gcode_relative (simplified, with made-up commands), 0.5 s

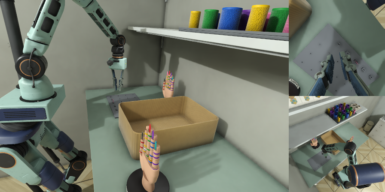R 402 196 167, 0 -2 -100, -95 31 0, 18. Base. Camera 377 -792 531, 18 90 -39, 98 -17 6

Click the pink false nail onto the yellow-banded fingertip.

G91 G1 X-24.9 Y95.8 Z-61.5 A0.3 B0.1 C26.3 S18.0
